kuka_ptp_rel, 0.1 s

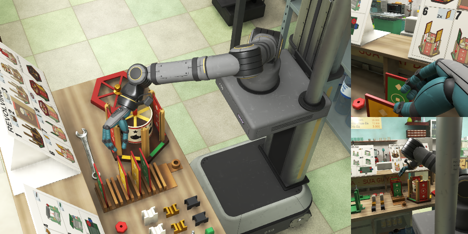R joints -52 56 -70 94 116 62 -44, 613 161 186, 7 64 -76, 100 0 8, 15, tips 13 25 105, 18 53 105, 4 53 105. Torso joints 537. Base. Camera 826 1087 1507, -24 -57 -78, -93 37 1

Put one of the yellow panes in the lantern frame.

PTP_REL {A1 -0.14, A2 0.29, A3 0.47, A4 -0.15, A5 0.41, A6 -0.53, A7 -0.13}
GRIP(15.6)
